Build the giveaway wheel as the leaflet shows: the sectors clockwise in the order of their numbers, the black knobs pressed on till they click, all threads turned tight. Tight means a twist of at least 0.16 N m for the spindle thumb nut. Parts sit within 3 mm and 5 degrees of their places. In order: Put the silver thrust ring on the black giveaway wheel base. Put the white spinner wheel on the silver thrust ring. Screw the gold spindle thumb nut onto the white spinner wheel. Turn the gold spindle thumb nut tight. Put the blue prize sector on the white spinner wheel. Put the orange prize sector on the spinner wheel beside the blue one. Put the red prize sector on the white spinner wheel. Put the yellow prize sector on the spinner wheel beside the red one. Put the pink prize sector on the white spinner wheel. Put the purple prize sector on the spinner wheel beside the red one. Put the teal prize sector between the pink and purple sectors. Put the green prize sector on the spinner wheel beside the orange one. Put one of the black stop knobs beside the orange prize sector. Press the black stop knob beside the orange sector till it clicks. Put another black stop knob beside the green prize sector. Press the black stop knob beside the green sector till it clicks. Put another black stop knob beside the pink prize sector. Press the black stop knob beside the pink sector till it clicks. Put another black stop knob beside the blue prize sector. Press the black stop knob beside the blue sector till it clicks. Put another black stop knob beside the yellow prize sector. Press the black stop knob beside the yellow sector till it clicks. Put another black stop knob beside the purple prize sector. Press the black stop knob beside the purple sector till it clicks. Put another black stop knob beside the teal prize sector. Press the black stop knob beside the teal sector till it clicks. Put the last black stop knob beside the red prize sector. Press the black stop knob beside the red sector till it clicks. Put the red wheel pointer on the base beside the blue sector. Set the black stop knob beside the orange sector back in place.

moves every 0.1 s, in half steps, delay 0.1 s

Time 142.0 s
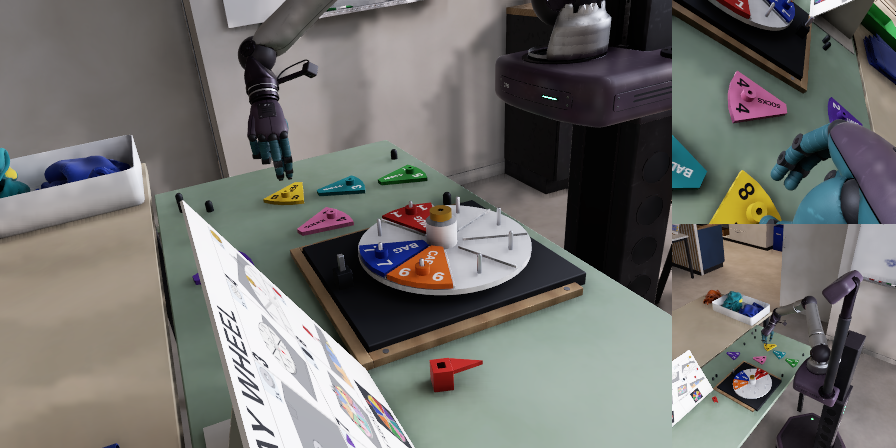C527 R461595509500600500520500402030t515524625i524570625m506569626r490540566l479539560e524493541

R495526503500470500500
R499522502500482500500
hold
hold
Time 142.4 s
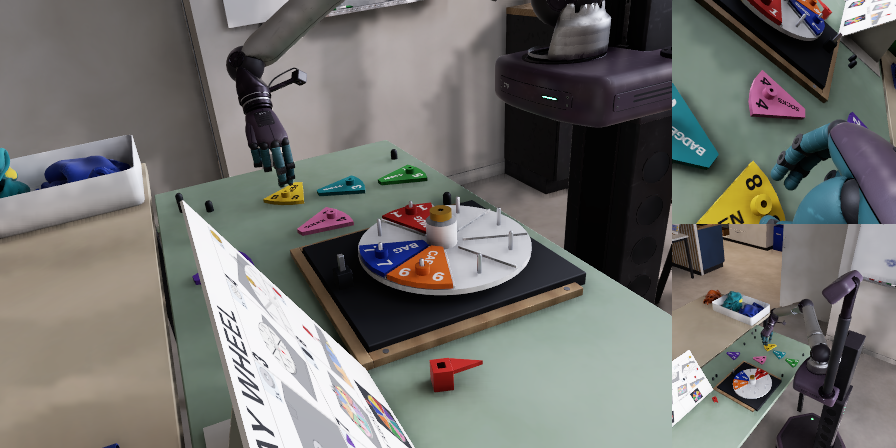C527 R461598509500600500533500406030t515524625i524570625m506569626r490540566l479539560e521499540

hold
R502516499
R503532497t500507500i500496500m500494500
R503538497
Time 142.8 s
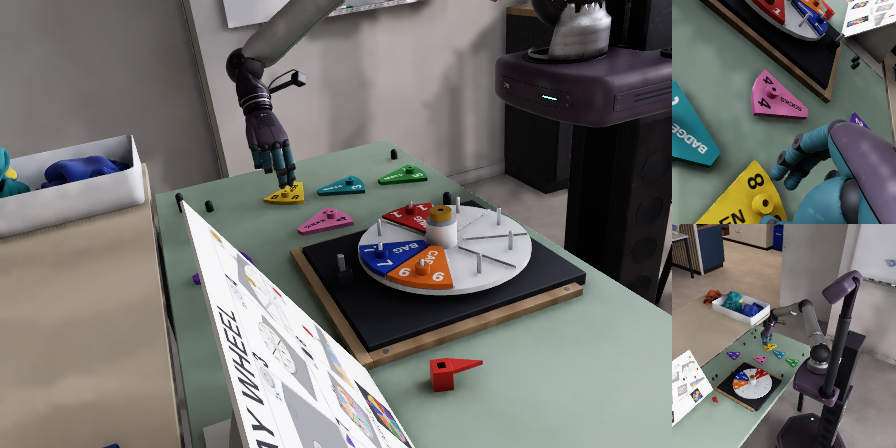C527 R461600509500600500533500406028t515526625i524569625m506568626r490540566l479539560e521500539

R503534497t500506500i500496500m500494500
R502520499t500505500i500495500m500494500
Rt500505500m500494500
Rt500505500i500495500m500494500
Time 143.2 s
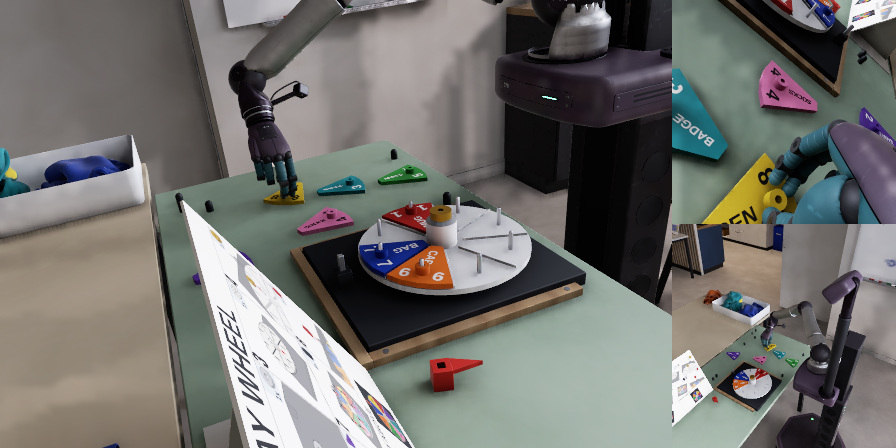C527 R461605509500600500533500406014t515532625i524563625m506561626r490540566l479539560e520503539

Rt500500499i500495500m500499499
Ri500495500m500500499
Ri500495500
Rt500506499i500499500m500496499l500500499
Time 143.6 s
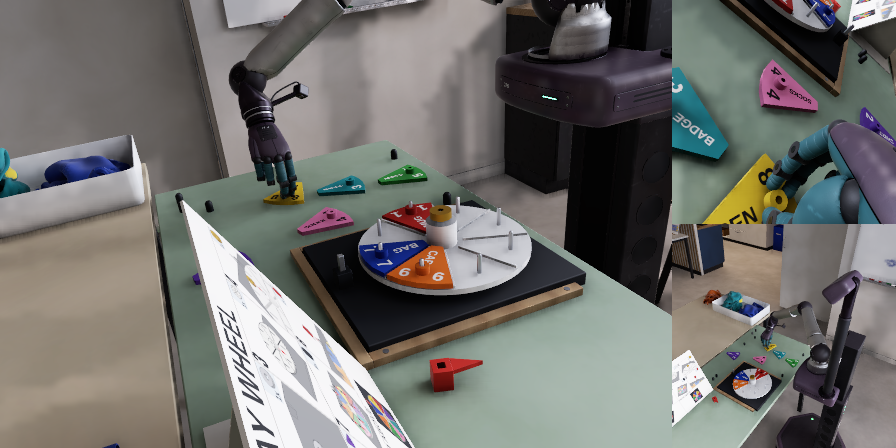C527 R461605509500600500533500406013t515531624i524558626m506561626r490540566l479539560e520503539

Rt501513497i499498498m500494498r500500498l500500498
Rt501514497i499497498m500493498r500500497l500500497
Ri499496498
R502480499m499493497r500500497l501500497
